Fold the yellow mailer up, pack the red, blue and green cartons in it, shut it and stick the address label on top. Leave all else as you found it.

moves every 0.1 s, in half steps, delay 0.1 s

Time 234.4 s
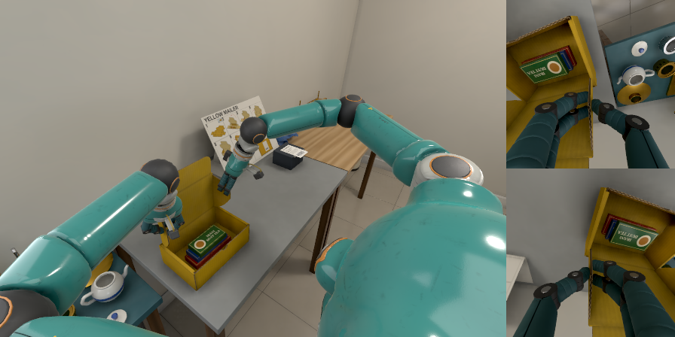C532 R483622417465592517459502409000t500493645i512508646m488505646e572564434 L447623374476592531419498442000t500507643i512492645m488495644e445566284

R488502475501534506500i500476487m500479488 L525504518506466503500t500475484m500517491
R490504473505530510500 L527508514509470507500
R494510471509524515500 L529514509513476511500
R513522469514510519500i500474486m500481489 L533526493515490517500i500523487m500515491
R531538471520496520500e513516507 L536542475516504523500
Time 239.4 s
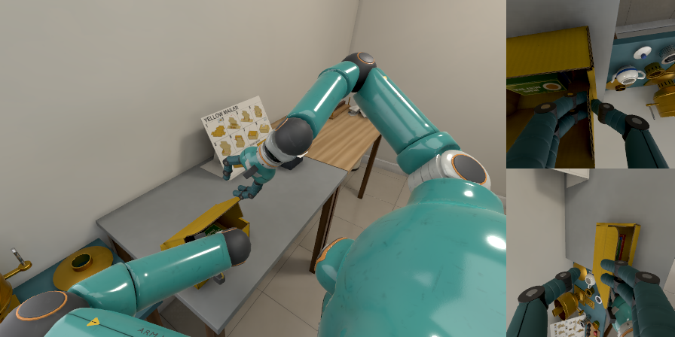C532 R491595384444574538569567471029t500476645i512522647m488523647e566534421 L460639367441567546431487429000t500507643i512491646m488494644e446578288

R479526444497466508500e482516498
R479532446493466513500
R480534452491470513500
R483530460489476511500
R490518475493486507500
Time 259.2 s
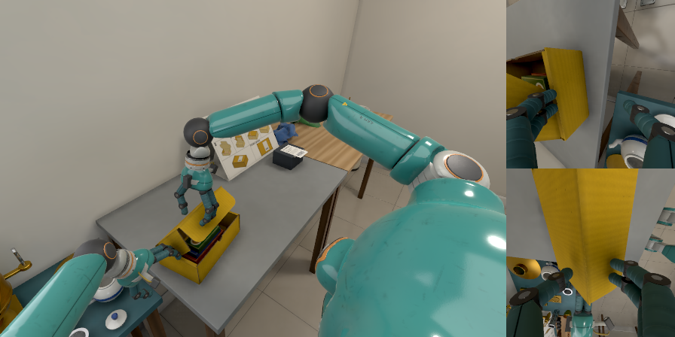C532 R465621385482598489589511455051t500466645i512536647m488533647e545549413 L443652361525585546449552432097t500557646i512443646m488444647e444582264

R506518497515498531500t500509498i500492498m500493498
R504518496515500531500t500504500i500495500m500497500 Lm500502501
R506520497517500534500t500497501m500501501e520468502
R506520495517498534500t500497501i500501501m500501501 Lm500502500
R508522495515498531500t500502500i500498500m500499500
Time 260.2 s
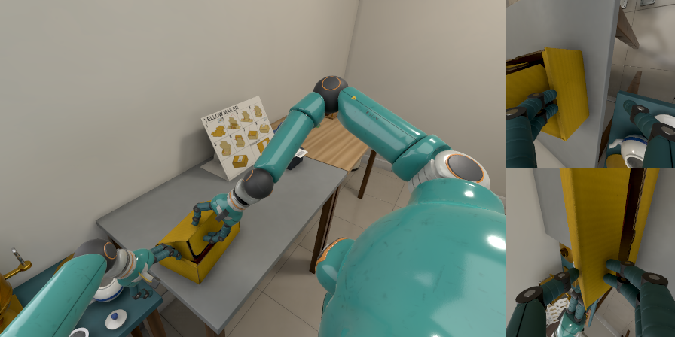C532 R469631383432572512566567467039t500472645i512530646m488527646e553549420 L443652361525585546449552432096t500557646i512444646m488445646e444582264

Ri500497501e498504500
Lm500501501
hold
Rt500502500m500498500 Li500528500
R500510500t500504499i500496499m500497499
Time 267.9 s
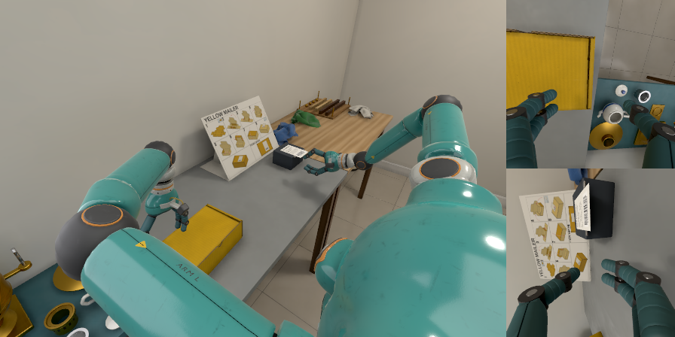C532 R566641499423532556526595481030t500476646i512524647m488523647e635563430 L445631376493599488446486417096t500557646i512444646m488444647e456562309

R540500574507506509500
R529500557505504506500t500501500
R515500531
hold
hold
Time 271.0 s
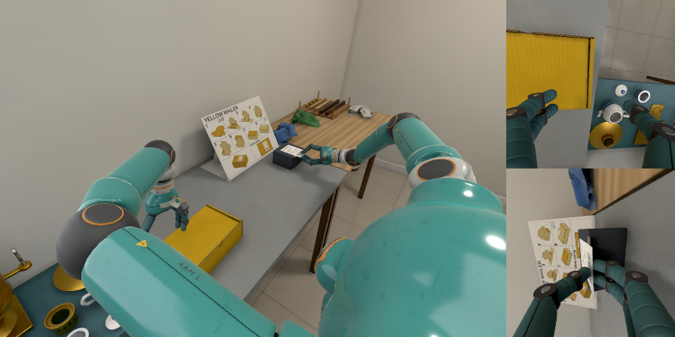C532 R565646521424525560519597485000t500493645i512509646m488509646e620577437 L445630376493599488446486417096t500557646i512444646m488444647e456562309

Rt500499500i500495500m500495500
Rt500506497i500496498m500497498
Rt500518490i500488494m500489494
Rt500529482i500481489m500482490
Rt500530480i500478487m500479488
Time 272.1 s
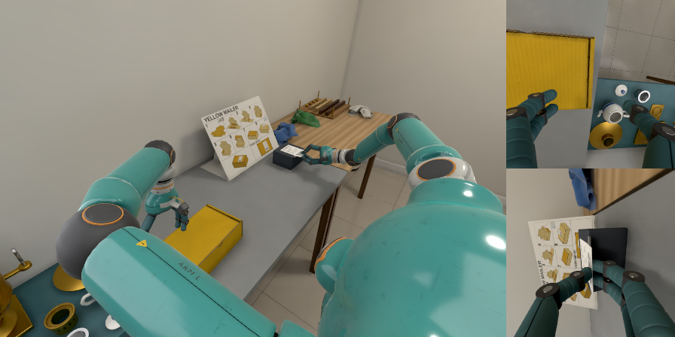C532 R565646521424525560519597485000t500495644i512507646m488506646e620577437 L445630376493599488446486417096t500557646i512444646m488444647e456562309

R504476496
R506464495
R504458496
R502460498
R500466496
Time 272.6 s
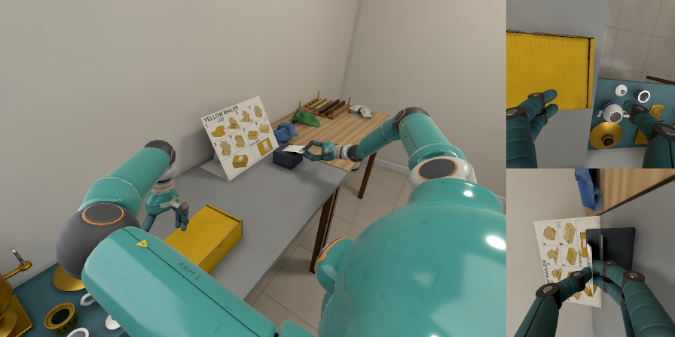C532 R566638520424525560519597485000t500496644i512507646m488507646e625570435 L445630376493599488446486417096t500557646i512444646m488444647e456562309

R488476481
R473482464500498500500
R457482444
R448478429500498498500
R444476423498498498500
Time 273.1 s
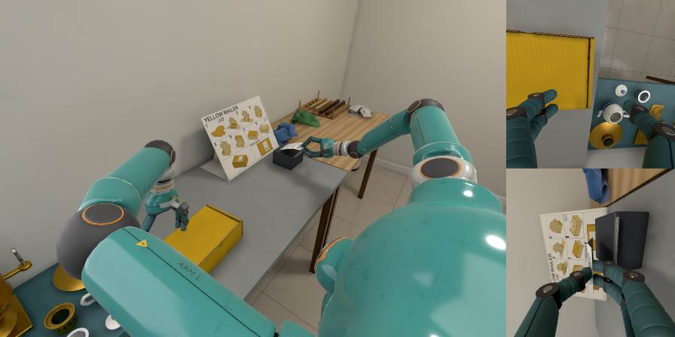C532 R559632511424525559520597485000t500496644i512507646m488507646e632562431 L445630376493599488446486417096t500557646i512444646m488444647e456562309

R444476423498496498500
R442478423
R442478423
R442478423498498500500
R444476423498496498500e494486497
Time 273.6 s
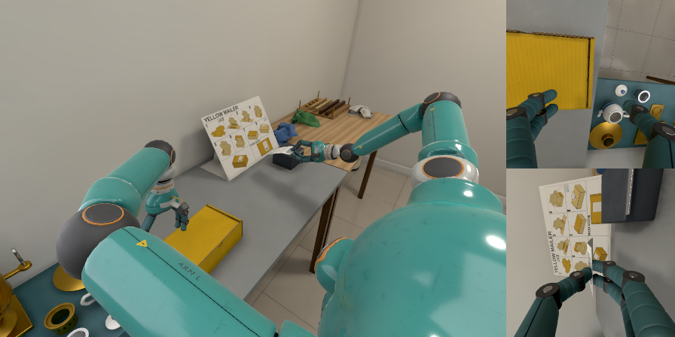C532 R544626489423527558522596484000t500496644i512507646m488507646e636558429 L445630376493599488446486417096t500557646i512444646m488444647e456562309

R442476423
R442478423
R444484423500498500500
R444484425500498500500
R442488423498498498500
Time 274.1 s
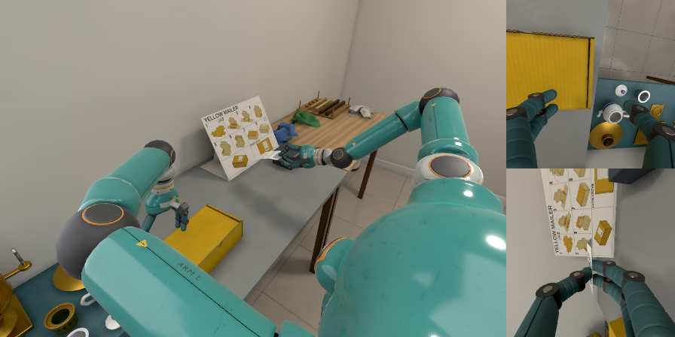C532 R529620468423528557523596483000t500496644i512507646m488507646e631556430 L445630376493599488446486417096t500557646i512444646m488444647e456562309

R442494423498498498500
R442498423e436502525
R442502423500498500500e424502524
R442504423498496500500e416506519
R445510421
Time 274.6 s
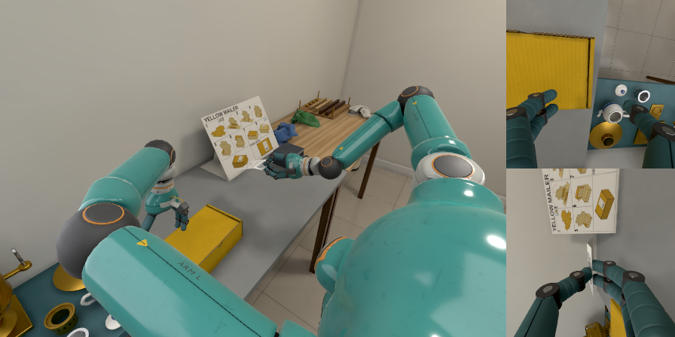C532 R514620447422530555525595483000t500496644i512507646m488507646e613557436 L445630376493599488446486417096t500557646i512444646m488444647e456562309

R443510421
R442516423500498498500
R444518423e392520499
R444518423498500498500t500526482i500477487m500477487
R444518423
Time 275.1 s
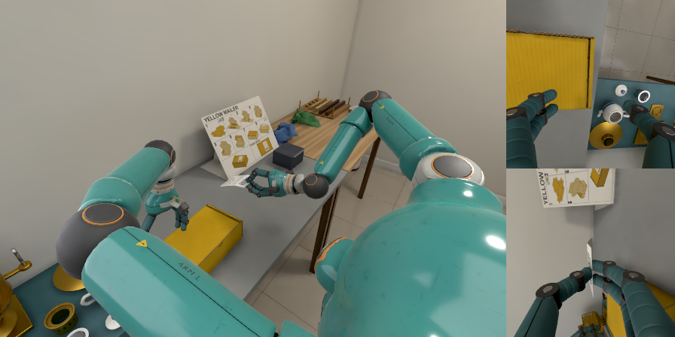C532 R499623425422532553527595483000t500496644i512507646m488507646e585562437 L445630376492599488446486417096t500557646i512444646m488444647e456562309

R444522423498498498500
R444520423
R444518423498498500500e407530464
R445520421e409528458
R446518423500498498500
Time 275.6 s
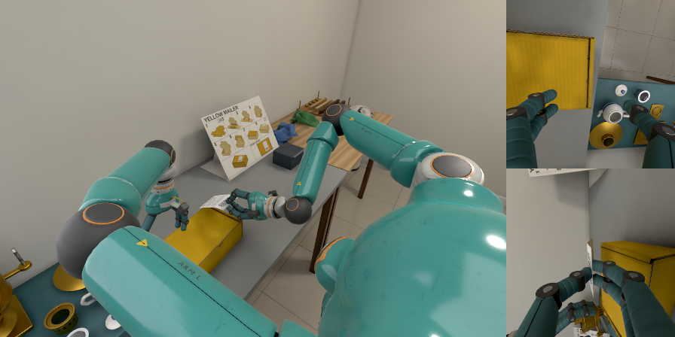C532 R484629404422534552528594481000t500495644i512506646m488507646e558572428 L445630376493599488446485417096t500557646i512444646m488444647e456562309

R455514436
R466512453498498500500
R482508474
hold
hold
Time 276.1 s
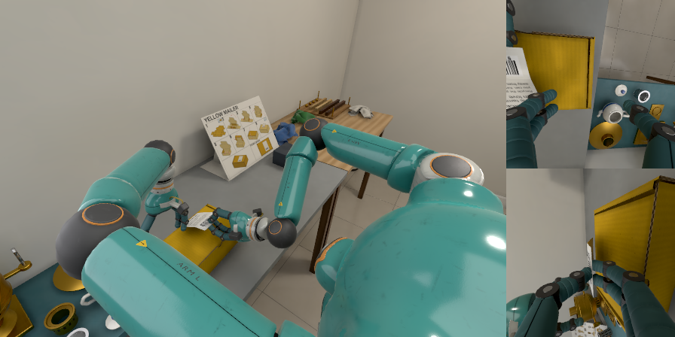C532 R475632391421535551529594481000t500495644i512506646m488507646e548576421 L445630376493599488446486417096t500557646i512444646m488444647e456562309

hold
R500512504493500487500 L509508515
R499526506484500475500 L520518530
R499530508480500470500 L532528547
R501528506482500472500 L535534555
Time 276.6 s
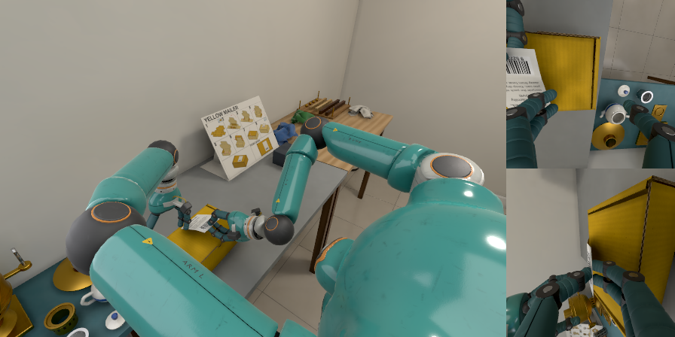C532 R475635392425544549537590476000t500495644i512506646m488507646e549575422 L447632379493599488446486417096t500557646i512444646m488444647e458564312

R502518502489498483500 L526538542
L514538523
L507536513
L505532508
L504526502i500498501
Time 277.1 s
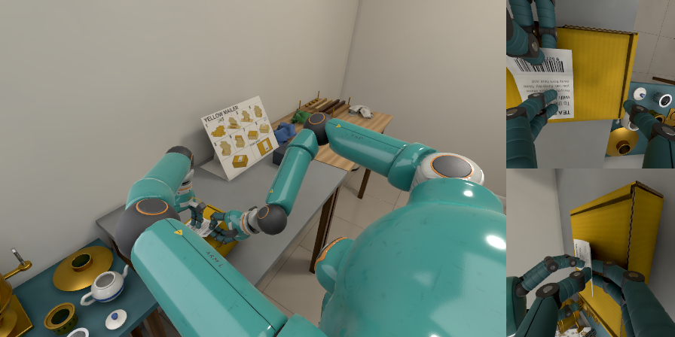C532 R475640392431558544549582469000t500495644i512506646m488507646e551573423 L453641389493599488446486417095t500557646i512447646m488444647e466571322

hold
Li500494501m500498500
Li500493501m500497500
Rt500520488i500482491m500483491 Li500492501
R498492500t500507496i500494497m500494497 Li500491501m500496500
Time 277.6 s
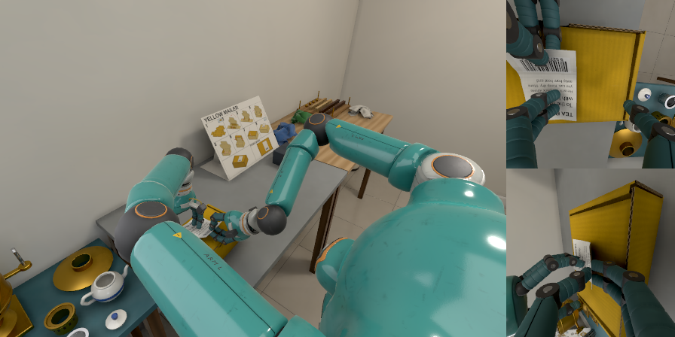C532 R475640392432558544549581469000t500495644i512507646m488506646e551573423 L453642389494599490446489417093t500557646i512449646m488446646e465572322

R496490500t500499500i500501500m500501500 L500522498i500490500
R496490502t500498500i500502500m500502500 Li500489500m500496500
R498492500t500500499i500500499m500499500 L500522498i500489500m500496500
R498492502t500499499i500500499m500500499 Li500488500m500495500
R498492500t500494500i500504499m500504499 Li500488500
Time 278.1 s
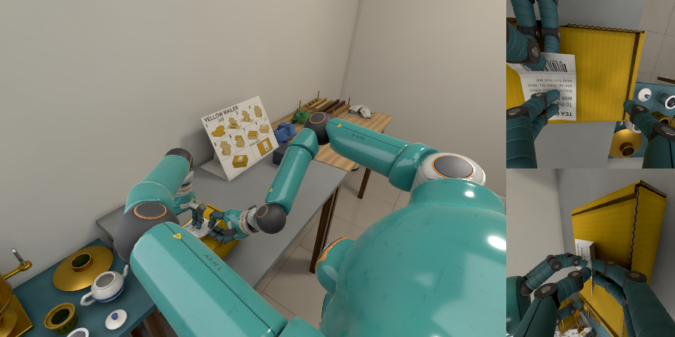C532 R475639393431558544549582469000t500493644i512510647m488510647e551572423 L453642389494599491446489417094t500557646i512447647m488445646e464572321

R511494493t500493501i500506499m500506499 Li500487499
R523496484t500494501m500505500 Li500487499
R532494479t500495501i500503498m500503500 Li500487499
R536492475498500500500t500496501i500501498m500502500 Lm500498501
R543490488496502496500e509484507
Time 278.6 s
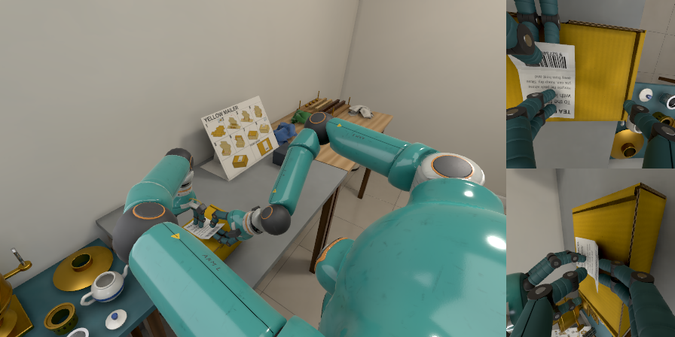C532 R478638391431557544549582470016t500486645i512519648m488518647e552573423 L453642389495599491445490417100t500557646i512439647m488441646e464572321

R552488504493502489500t500496500i500500497m500502499 Li500500499m500502502
R564480522489500483500 Li500504500m500505502
R571478536488500481500t500495500i500501498m500503499 L497518494i500507501m500509503
R560478547489500483500i500501500m500501500 L497508494i500510502m500510503
R544482554491500485500t500495500i500503501m500502500 L499498490i500512502m500511503
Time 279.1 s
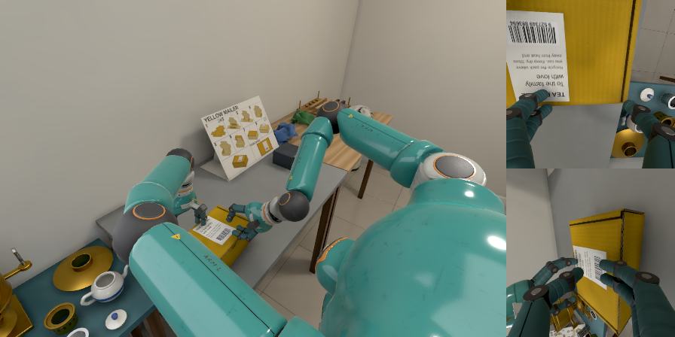C532 R495634395438568539557573463025t500480645i512521645m488522646e567563431 L454642390494599492445490417106t500557645i512433645m488436645e464572321

R533482557491500485500 L506496474i500512502m500513503
R531482557491502485500t500495500i500504501m500504501 L517498463m500512502e480480476
R529482555491502487500m500503500 L517510469i500502500m500509501e485488483
R530484553493500487500t500496500i500504500m500504500 L509522485i500499500
R528486551493500489500t500497500i500503500 L503524492m500504500
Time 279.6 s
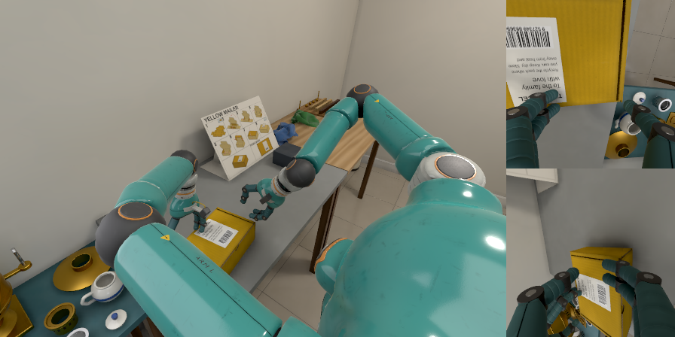C532 R504629410448578534566562457035t500473646i512525647m488526647e587554436 L456641384492599490447487416094t500557646i512446647m488447648e461568317

R520490542495500492500 L501522492m500503500
R510496525497500494500 L503512492i500497500m500502500
L509502489i500497500m500501500
R500498500 L528498476i500497500
L543500468m500500501
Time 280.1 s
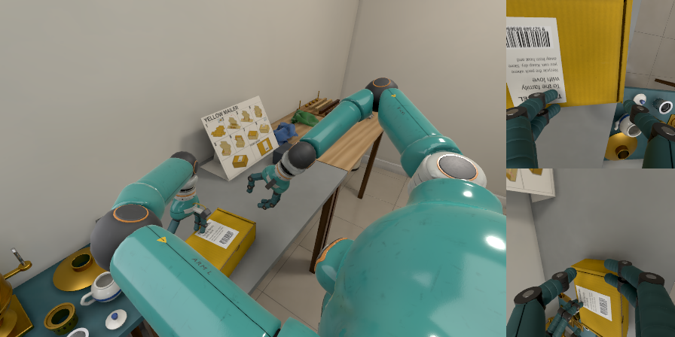C532 R508628417452582531569557456039t500471646i512527647m488528646e594552436 L457641383493599489447487416094t500557646i512445646m488447647e459568315

L536510475m500499500
R500502500 L517522489i500498500
L506524495m500498500
L504522494m500497500
L506512497m500496501
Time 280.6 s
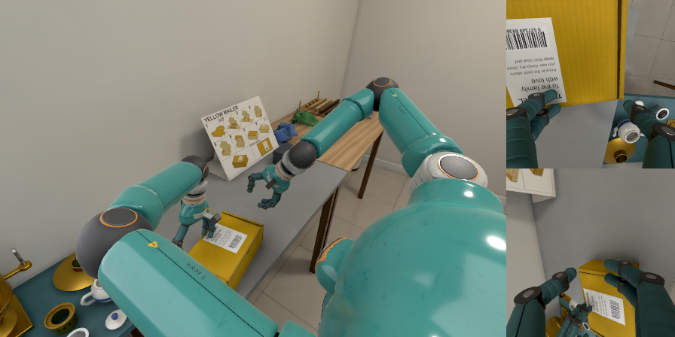C532 R508628416452582531569557456039t500471646i512527647m488528646e594552436 L463642379493599491447488416094t500557646i512444646m488448647e458567313

L510502503m500495500
L522500522i500498501m500495500
L531502541m500494500e538502547
L525512534i500501500m500493500
L513524517
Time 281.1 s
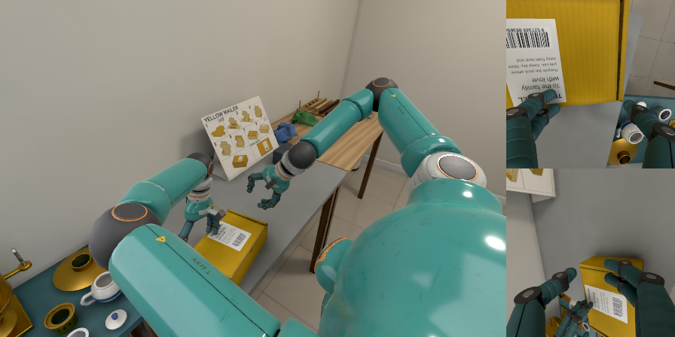C532 R508627417452582531569557456039t500471646i512527647m488528646e594551436 L467641384493599489447486417096t500557646i512443647m488446647e463567319

L504526504m500494499
L500522500m500491499
R498502504 L498512502m500489499
L494504505i500497500
L474500520m500488499
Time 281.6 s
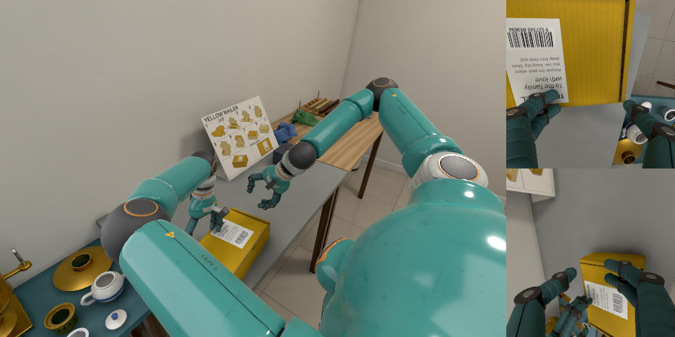C532 R508628416452582531569557456039t500471646i512527647m488528646e594552436 L468642386494599490446488417094t500557646i512445646m488447647e463568320

L457500530
L464512523m500498500
L483522511m500505501
L492522501i500500501m500506501
Lm500505500
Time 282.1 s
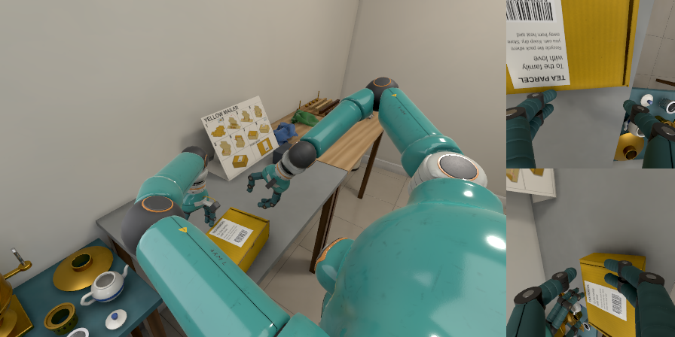C532 R508627416452582531569557456039t500471646i512527647m488528646e594551436 L461642391494599489446488417098t500557646i512444646m488440646e467571324

L494510499m500503500
L488500503
L468498517
L451498532i500501501
L459506529i500501500
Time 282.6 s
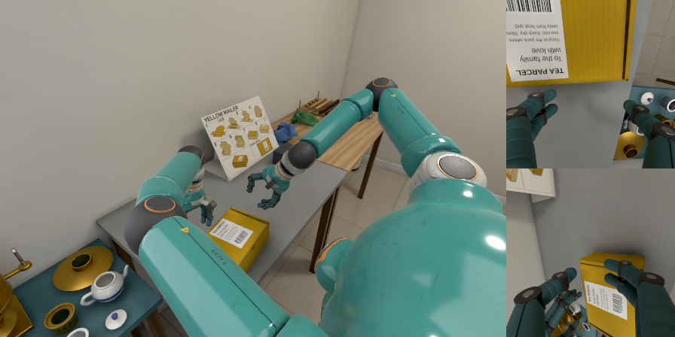C532 R508628417452582531569557456039t500471646i512527647m488528646e594551436 L456641393493599488446486417097t500557646i512443647m488444646e471573328

L481520512
L492518503
hold
L498494500
L498484496
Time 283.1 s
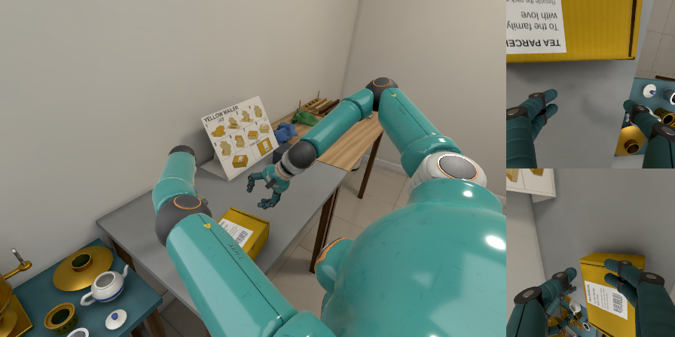C532 R508628417452582531569557456039t500471646i512527647m488528646e594551436 L452644396493599488446486417097t500557646i512444647m488444646e475576331

L488484479
L473492460e449476458
L475506462e461488463
L488520481e483504483
L498520496
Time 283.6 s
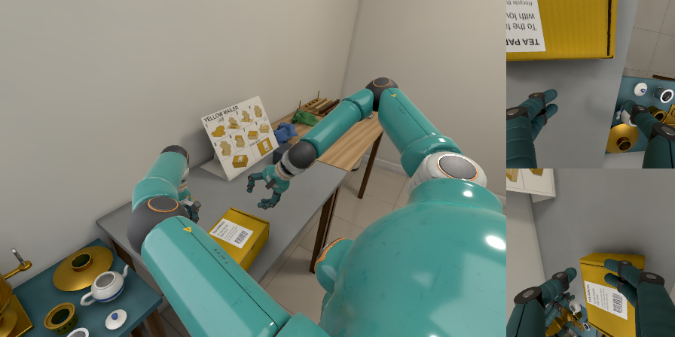C532 R508627417452582531569557456039t500471646i512527647m488528646e594551436 L448642389492599488446486417097t500557646i512444647m488444646e467572324

L498510498
L498482500
L498464496
L494456473
L489458445
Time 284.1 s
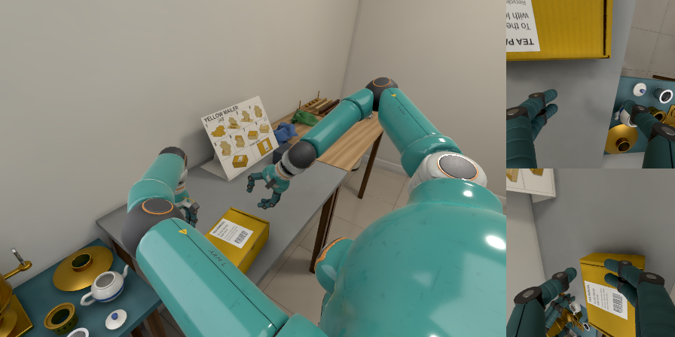C532 R508628417452582531569557456039t500471646i512527647m488528646e594551436 L447639388492599488446486417097t500557646i512444647m488444646e464569321

L484462426
L485464422
L485464422e460462422
L484466424
L487472437
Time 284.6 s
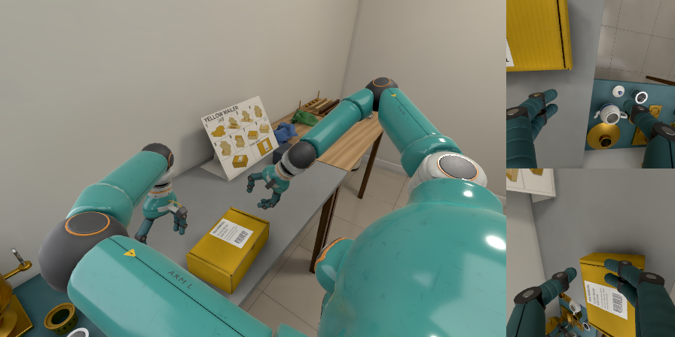C532 R508628417452582531569557456039t500471646i512527647m488528646e594551436 L443628368492599488446486417097t500557646i512444647m488444646e451559299

L490480451
L494488473
L497496492
hold
hold
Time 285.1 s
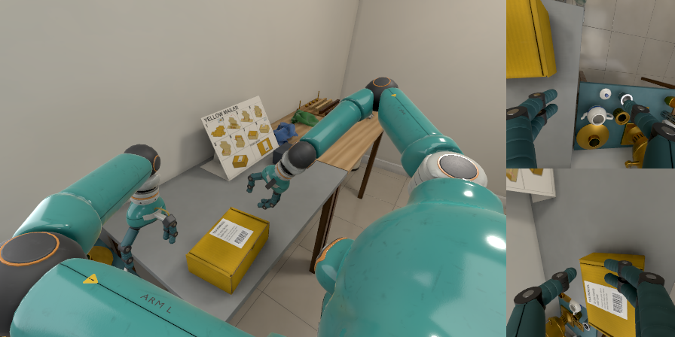C532 R508628417452582531569557456039t500471646i512527647m488528646e594551436 L442625359492599488446486417097t500557646i512444647m488444646e449557292

R509490515 L517504508
R517480534 L539508515
R528468553 L560512523500498500500
R535460563 L576516529500496500500e513498531
R531464555 L582516531500496500500
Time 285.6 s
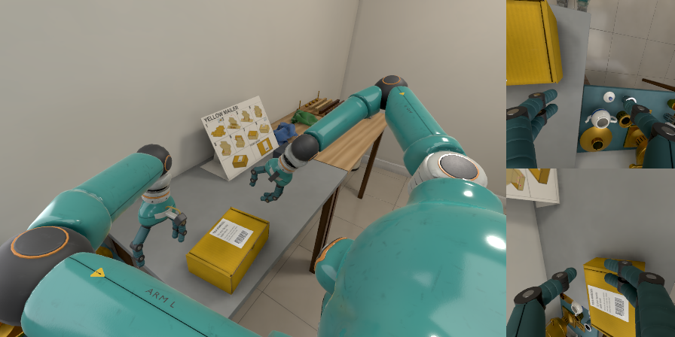C532 R512622425452582531569557455040t500471646i512527647m488528646e606549435 L451627363493599488447486416097t500557646i512444647m488444646e451557298

R523474540 L584516531500496500500
R510486521 L584518531
L582518531500496500500
R500500500 L583518533e530504549
L583516533500496498500
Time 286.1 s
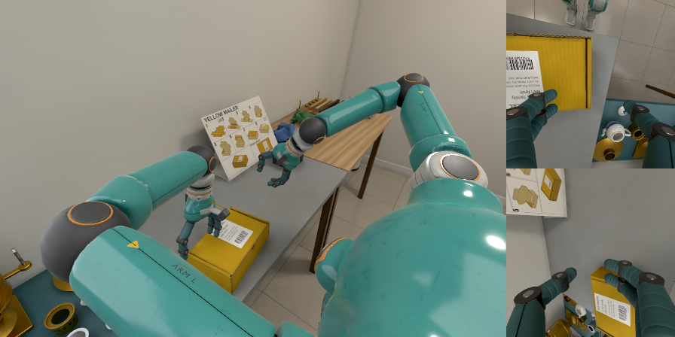C532 R516618432452582530569557455040t500471646i512527647m488528646e613548434 L474631372493599487450485414097t500557646i512444647m488444646e458559311

L578520531
L570526530500496500500
L550532530
L526536524
L509534513
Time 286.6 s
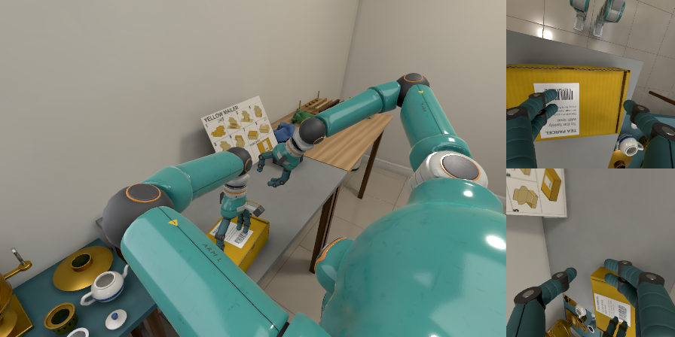C532 R516618432452582531569557455040t500471646i512527647m488528646e613548434 L491638381493599487453485413097t500557646i512444647m488444646e466564322

L502524504
L500518500
L498518498
L498518498
L498514498
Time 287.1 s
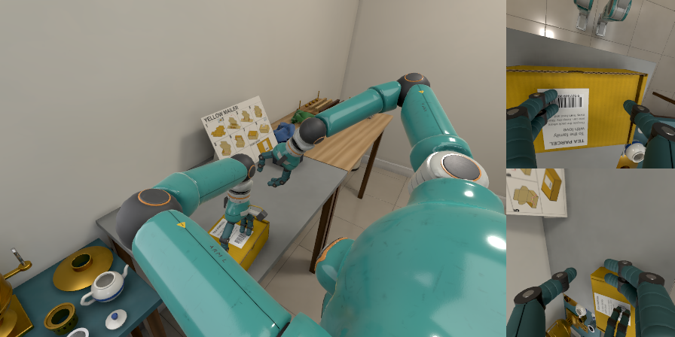C532 R516618432452582531569557456040t500471646i512527647m488528646e613548434 L492642382493599489452487413095t500557646i512445647m488445646e466567322

L498500498m500498501e504492502
L495486492e502484500
L482482470m500498501e484482479
L472488449e467484459
L477506460m500501500e474496470
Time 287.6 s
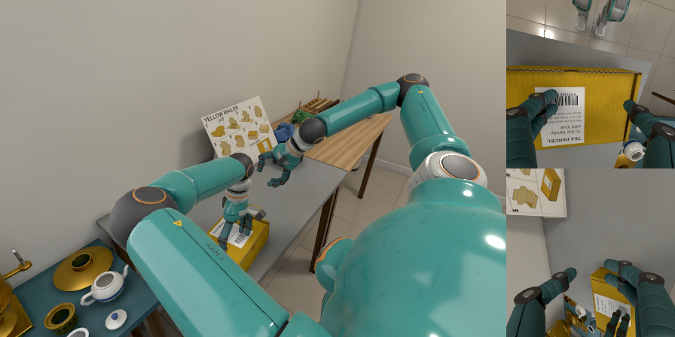C532 R516618432452582530569557455040t500471646i512527647m488528646e613548434 L490640378493599488452486413097t500557646i512444647m488443647e462563318

L491518485
L500520500
L502516502
L500518498
L498514498m500497500
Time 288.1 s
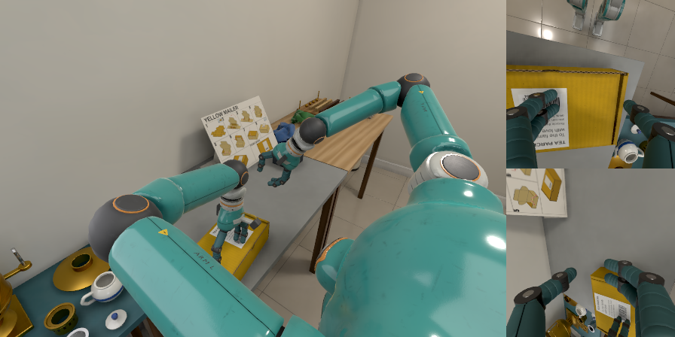C532 R516618432452582531569557456040t500471646i512527647m488528646e613548434 L488642375493599489452487413095t500557646i512444647m488447646e461564316

L498500498
L494484501m500496501
L468482519
L445490531m500499500
L458508522m500501500
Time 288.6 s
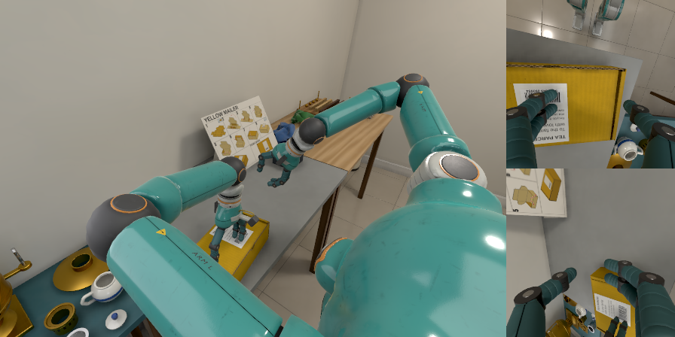C532 R516618432452582531569557455040t500471646i512527647m488528646e613548434 L483640377493599488453486413097t500557646i512444647m488442647e461565317

L483518509m500502500
L498520500
L500518498
L498518498
L498514496
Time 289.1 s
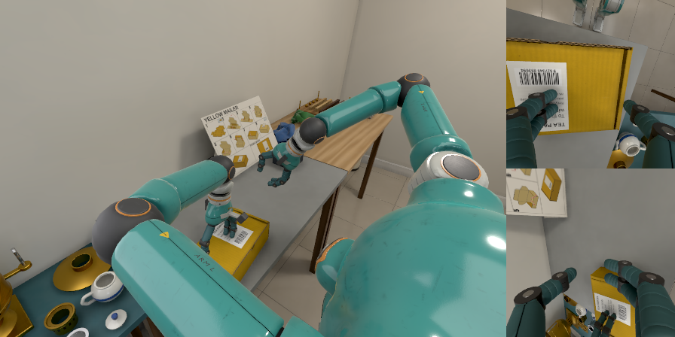C532 R516618432452582531569557456040t500471646i512527647m488528646e613548434 L480642379493599489452487413096t500557646i512444647m488445646e461566317

L498500496e504492504
L500486502m500499501e509486509
L516484527e527494530
L530492551e542504548
L525510538
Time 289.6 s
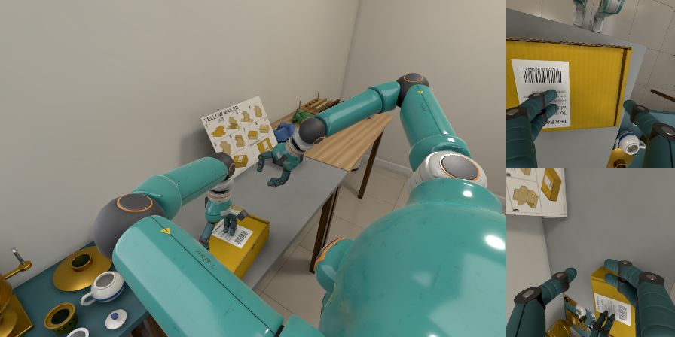C532 R516617432452582531569557456040t500471646i512527647m488528646e613548434 L482640383493599488452486413097t500557646i512444647m488444647e466565322

L507518513500500500500
L498518500
L498520498
L498520498
L498516498
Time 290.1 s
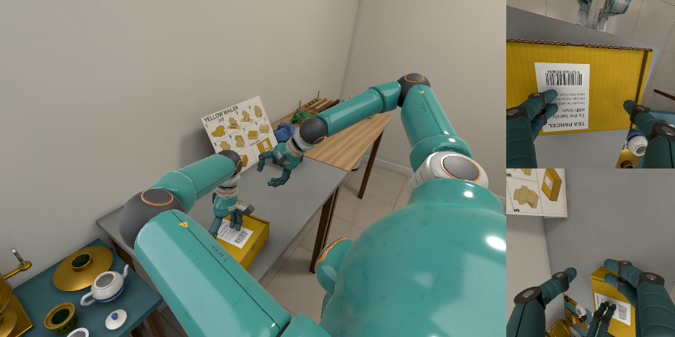C532 R516618432452582531569557456040t500471646i512527647m488528646e613548434 L484642387494599489452488413096t500557646i512444647m488445646e466567323

L496502498
L492488499
L469484515
L447490530
L460508521
